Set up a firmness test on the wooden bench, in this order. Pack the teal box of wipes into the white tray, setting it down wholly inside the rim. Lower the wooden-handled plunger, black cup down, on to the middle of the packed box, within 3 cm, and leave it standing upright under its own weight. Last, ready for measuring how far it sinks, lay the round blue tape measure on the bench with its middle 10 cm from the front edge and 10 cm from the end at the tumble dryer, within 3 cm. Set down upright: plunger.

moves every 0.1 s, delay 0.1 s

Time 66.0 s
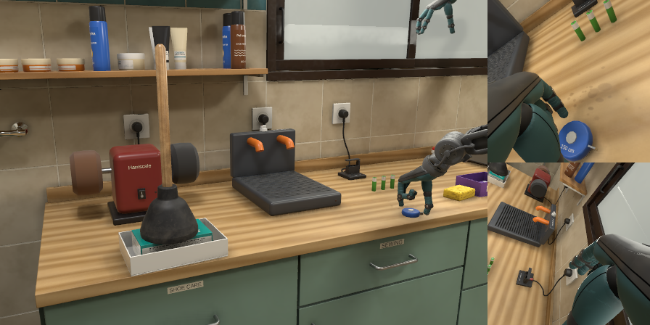C514 R681471663500600500400500495096t515488623i521606624m504606625r487607622e782431713 L624602546500600500557500418046t515495623i515412624m506457574r490460566e698516471

L500494500
L500487500
L500481500
L500480500
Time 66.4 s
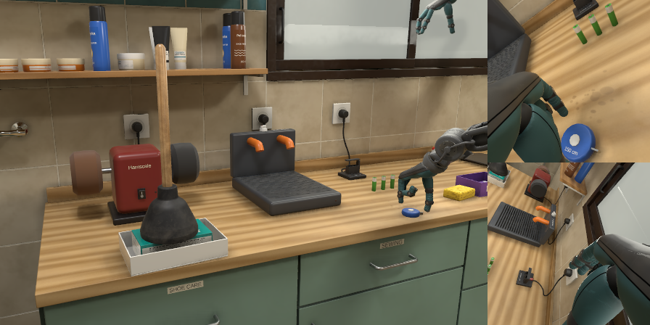C514 R681471663500600500400500495096t515488623i521606624m504606625r487607622e782431713 L625599546500600500557500418047t515496624i515411624m506457574r490460566e698515470

L500482500
L500486500
L500492500
hold
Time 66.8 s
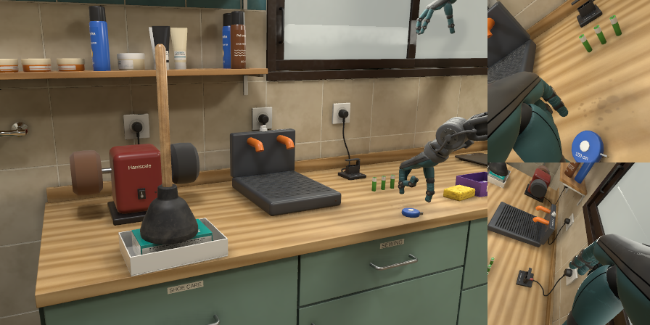C514 R681471663500600500400500495096t515488623i521606624m504606625r487607622e782431713 L625593546500600500557500418047t515496624i515411624m506457574r490460566e699512468

L500499500
hold
L500500500
L499509501500501500500
L499519501500502500500
